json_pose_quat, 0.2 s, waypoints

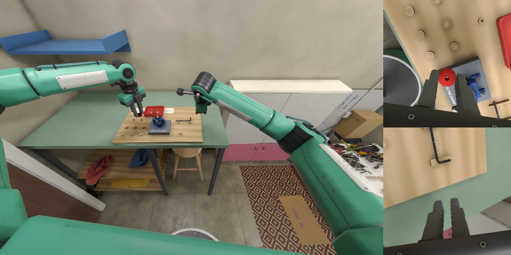R 673 30 145, 48 7 -87, 87 10 49, 11. L 620 334 139, 0 0 -100, 91 -42 0, 24. Camera 137 11 536, 71 8 -70, 11 -99 0
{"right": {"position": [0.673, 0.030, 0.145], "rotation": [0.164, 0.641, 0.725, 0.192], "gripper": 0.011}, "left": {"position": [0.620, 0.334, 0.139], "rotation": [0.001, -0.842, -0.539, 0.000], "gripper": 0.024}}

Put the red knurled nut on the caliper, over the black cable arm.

{"right": {"position": [0.673, 0.031, 0.145], "rotation": [0.163, 0.642, 0.725, 0.191]}, "left": {"position": [0.634, 0.285, 0.139], "rotation": [0.001, -0.720, -0.694, 0.001], "gripper": 0.014}}
